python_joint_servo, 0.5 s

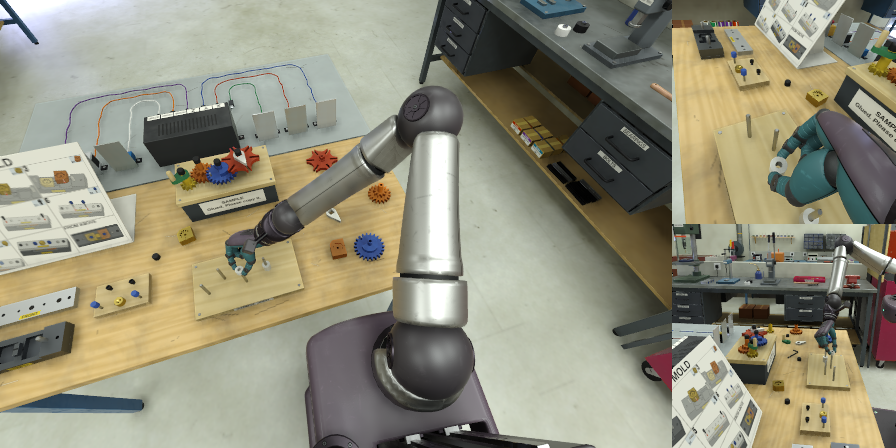R joints 13 66 50 112 60 -1 -96, 376 337 102, -37 28 -88, 61 80 0, 8, tips 16 30 124, 16 61 125, 7 45 63, -10 43 56, -22 41 51. Torso joints 765. Base. Camera 11 143 837, 53 -9 -85, -17 -99 0
arm.servo_j([0.226, 1.154, 0.876, 1.956, 1.042, -0.018, -1.667])
arm.gripper.move(0.008)
arm.move_thumb(0.016, 0.030, 0.124)
arm.move_index(0.016, 0.061, 0.125)
arm.move_middle(0.007, 0.045, 0.063)
arm.move_ring(-0.010, 0.043, 0.056)
arm.move_little(-0.022, 0.041, 0.051)
torso.move(0.765)
base.move(0.000, 0.000, 0.000)

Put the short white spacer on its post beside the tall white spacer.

arm.servo_j([0.240, 1.215, 0.888, 1.943, 1.010, -0.050, -1.683])
arm.gripper.move(0.000)
arm.move_thumb(0.016, 0.043, 0.121)
arm.move_index(0.018, 0.048, 0.121)
arm.move_middle(0.007, 0.045, 0.062)
arm.move_ring(-0.010, 0.044, 0.056)
arm.move_little(-0.021, 0.041, 0.051)
